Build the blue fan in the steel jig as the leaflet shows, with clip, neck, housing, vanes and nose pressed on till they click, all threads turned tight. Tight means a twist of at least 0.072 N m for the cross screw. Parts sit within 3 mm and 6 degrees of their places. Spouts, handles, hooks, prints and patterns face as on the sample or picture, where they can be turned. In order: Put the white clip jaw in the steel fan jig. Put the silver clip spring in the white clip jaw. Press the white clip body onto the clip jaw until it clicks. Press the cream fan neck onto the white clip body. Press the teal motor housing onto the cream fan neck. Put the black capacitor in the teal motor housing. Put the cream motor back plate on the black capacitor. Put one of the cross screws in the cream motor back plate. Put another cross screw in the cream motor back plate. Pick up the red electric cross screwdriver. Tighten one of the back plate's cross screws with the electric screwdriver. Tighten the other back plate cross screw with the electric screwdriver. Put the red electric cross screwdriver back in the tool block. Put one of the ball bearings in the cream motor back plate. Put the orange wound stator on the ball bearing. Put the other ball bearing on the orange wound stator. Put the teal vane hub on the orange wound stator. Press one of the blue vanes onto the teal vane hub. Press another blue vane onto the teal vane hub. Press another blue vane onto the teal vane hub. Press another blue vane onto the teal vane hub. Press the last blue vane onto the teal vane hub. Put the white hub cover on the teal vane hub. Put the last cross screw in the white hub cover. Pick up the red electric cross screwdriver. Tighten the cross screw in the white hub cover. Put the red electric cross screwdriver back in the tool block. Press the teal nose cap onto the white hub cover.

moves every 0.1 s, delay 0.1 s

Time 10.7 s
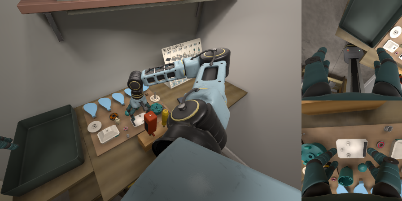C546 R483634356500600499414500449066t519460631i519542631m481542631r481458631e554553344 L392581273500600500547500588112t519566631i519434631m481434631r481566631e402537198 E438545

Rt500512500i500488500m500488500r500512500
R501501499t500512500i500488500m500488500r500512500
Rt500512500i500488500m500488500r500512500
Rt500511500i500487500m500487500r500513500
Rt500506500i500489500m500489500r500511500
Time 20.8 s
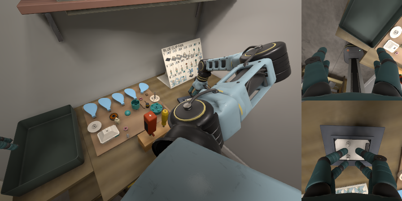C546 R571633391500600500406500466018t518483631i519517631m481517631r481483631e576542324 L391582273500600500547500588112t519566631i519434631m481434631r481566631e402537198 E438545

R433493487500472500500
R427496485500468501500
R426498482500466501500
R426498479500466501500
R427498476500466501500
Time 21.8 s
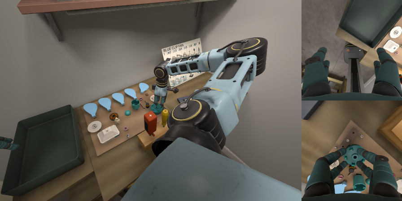C546 R510630373501600501473501404023t518480631i519519631m481519631r481481631e568542332 L392582273500600500547500588112t519566631i519434631m481434631r481566631e402537198 E438545

R440498452500466501500
R444498448499466501500
R448498443499466501500
R452498441500466501500
R453499439500466501500
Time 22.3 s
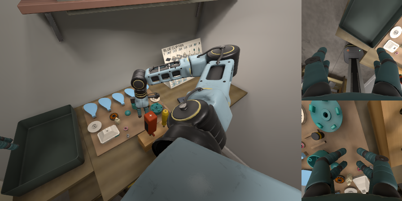C546 R485630352501600501524500403023t518480631i519519631m481519631r481481631e558549342 L392582273500600500547500588112t519566631i519434631m481434631r481566631e403537198 E438545

R455502439500467500500
R459509444499471500500
R465516452499476501500e454532511
R476520468499484501500
R487520481500491501500
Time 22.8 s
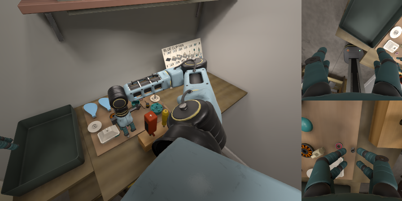C546 R467633328500600500564500423023t518480631i519519631m481519631r481481631e541563349 L392582273500600500547500588112t519566631i519434631m481434631r481566631e403537198 E438545

R496514492
R499507496
hold
hold
hold
R501505499
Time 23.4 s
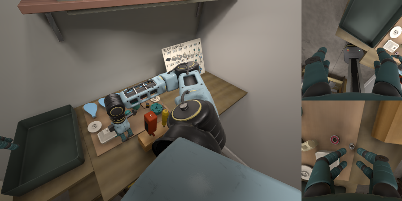C546 R465638325500600500568500426023t518480631i519519631m481519631r481481631e535567350 L392582273500600500547500588112t519566631i519434631m481434631r481566631e403537198 E438545

R501511500
R501514500
R500513499500500500500
R501511499
R501509498
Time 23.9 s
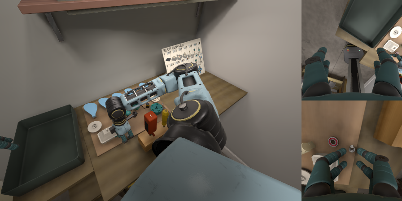C546 R465643326500600500567500426023t518480631i519519631m481519631r481481631e535569350 L392582273500600500547500588112t519566631i519434631m481434631r481566631e403537198 E438545

hold
hold
hold
Rt500505500i500495500m500495500r500504500
hold
Rt500505500i500495500m500495500r500504500
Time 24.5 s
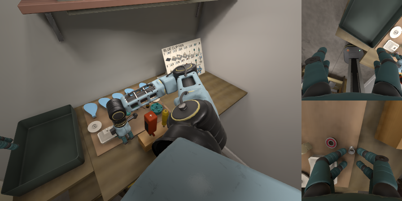C546 R465645325500600500567500426022t518481631i519519631m481519631r481481631e535570350 L392582273500600500547500588112t519566631i519434631m481434631r481566631e403537198 E438545

Rt500505500i500495500m500495500r500504500
Rt500505500i500495500m500495500r500504500
Rt501500500i500499500m500495500r500504500
Rt500499499m500495500r500504500
Ri500500499m500495500r500504500
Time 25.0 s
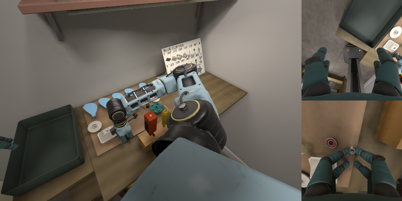C546 R465645325500600500567500426012t518487632i519515632m481511631r481487631e535569350 L392582273500600500547500588112t519566631i519434631m481434631r481566631e403537198 E438545

Rm500495500r500504500
Rm500495500r500504500
Rr500504500
Rt500499500r500505500
Rt500502500i500495499m500496498r500504499
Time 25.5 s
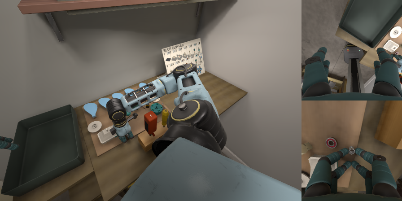C546 R465645325500600500567500426014t518485631i519515631m481506631r481491631e535570350 L392582273500600500547500588112t519566631i519434631m481434631r481566631e403537198 E438545

Rt500506498i500490497m500491495r500508496
Rt500509497i500486494m500486492r500513493
Ri500487495
Rt500508497
Rm500487494
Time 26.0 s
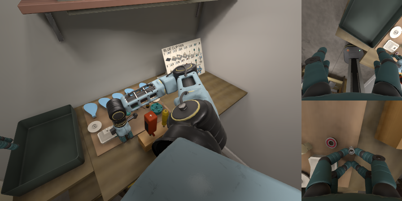C546 R465645325500600500567500426010t518486630i519512631m481504631r481493631e535570350 L392582273500600500547500588112t519566631i519434631m481434631r481566631e403537198 E438545

hold
hold
R501489499500501500500
R502478501500502500500
R508464506500508500500
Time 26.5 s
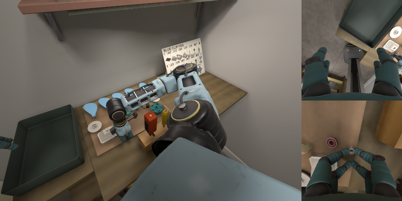C546 R465643326500600500567500426010t518486630i519512631m481504631r481493631e535569350 L392582273500600500547500588112t519566631i519434631m481434631r481566631e403537198 E438545

R516456513500514500500
R528459524500520500500
R538469534500525500500
R546483541500528500500
R550493544500529499500
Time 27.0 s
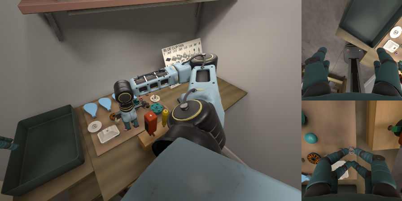C546 R475628335499600500546501411010t518486630i519512631m481504631r481493631e547558348 L392582273500600500547500588112t519566631i519434631m481434631r481566631e403537198 E438545

R552499544500529499500
R553501544500529499500e536474473
R553501543500529500500
R554500542501529500500
R555500541501529499500
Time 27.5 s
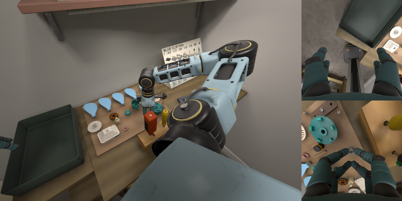C546 R497627354499600500504500400010t518486630i519512631m481504631r481493631e565544336 L392581273500600500547500588112t519566631i519434631m481434631r481566631e403536198 E438545

R556501539501529499500
R557501538500529499500
R558501537500528499500
R559500535501528500500e510497487
R560500533501529499500
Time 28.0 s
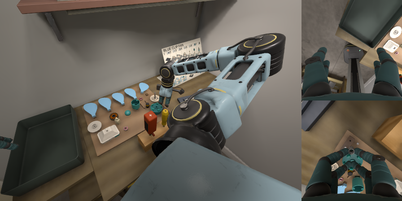C546 R522628372500600499461499408010t518486630i519512631m481504631r481493631e572538327 L392581273500600500547500588112t519566631i519434631m481434631r481566631e402536198 E438545

R561501531501529499500
R562501529501529499500
R563501527501529500500
R564500525500529500500
R564501524500529499500
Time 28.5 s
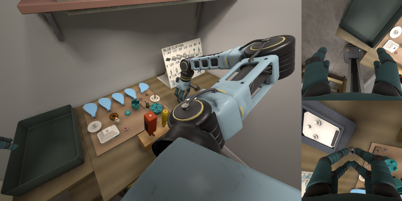C546 R549629385500600500425500433010t518486630i519512631m481504631r481493631e575538323 L391582273500600500547500588112t519566631i519434631m481434631r481566631e402537198 E438545

R563502524500528499500
R560507523501526499500
R555512521501522499500
R541516515501515499500
R525518509501508499500
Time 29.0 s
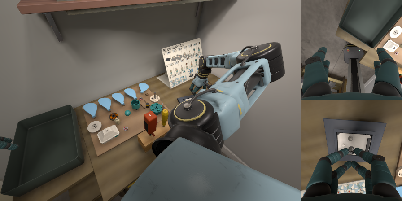C546 R575632396499600500406499467010t518486630i519512631m481504631r481493631e574543326 L391582273500600500547500588112t519566631i519434631m481434631r481566631e402537198 E438545

R511513504
R503506501500501499500
R501501499
hold
hold
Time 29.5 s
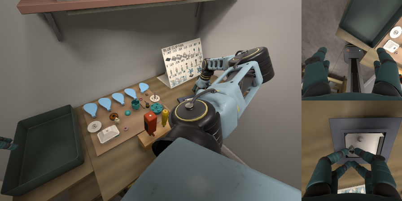C546 R579636397500600500404500472010t518486630i519512631m481504631r481493631e573547329 L391582273500600500547500588112t519566631i519434631m481434631r481566631e402537198 E438545

hold
R499502499
R499504498
R499505498
R499505498
R500505498
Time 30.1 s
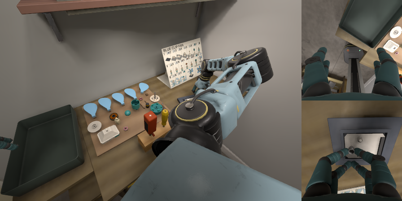C546 R579638397500600500404500471010t518486630i519512631m481504631r481493631e572547329 L391582273500600500547500588112t519566631i519434631m481434631r481566631e402537198 E438545

R500505499
R500505499
R500505499
R500504498
hold
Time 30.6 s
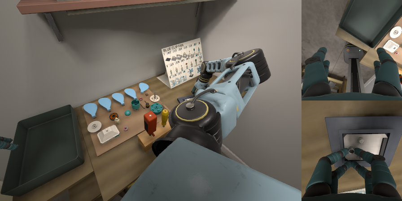C546 R579640397500600500404500472010t518486630i519512631m481504631r481493631e572549330 L391582273500600500547500588112t519566631i519434631m481434631r481566631e402537198 E438545

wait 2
Rt500504499i500493498m500493497r500507497
R500499499t500501500i500499500m500499500r500501500
Rt500498500i500502500m500502500r500498500
Rt500496500i500504500m500504500r500496500
Rt500493500i500507500m500511500r500490500
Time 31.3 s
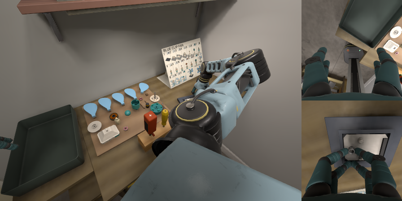C546 R579640397500600500404500472013t518485631i519514631m481506631r481491631e572549330 L391582273500600500547500588112t519566631i519434631m481434631r481566631e402537198 E438545

Rt500493500m500513500r500490500
Rt500498500i500503500m500514500r500490500
Rt500501500m500511500r500492500
Rm500508500r500497500
R500498499m500504500
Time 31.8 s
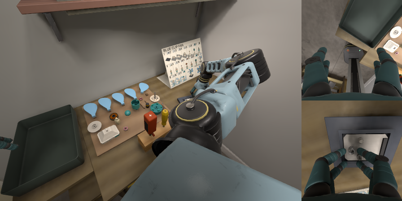C546 R579641397500600500404500471024t518480631i519520631m481520631r481480631e572549330 L391582273500600500547500588112t519566631i519434631m481434631r481566631e402537198 E438545

R500490499m500501500r500501500
R499483498m500497500
R491482493500499500500r500501500
R479485487500497500500m500497500
R462490479500491500500m500498500
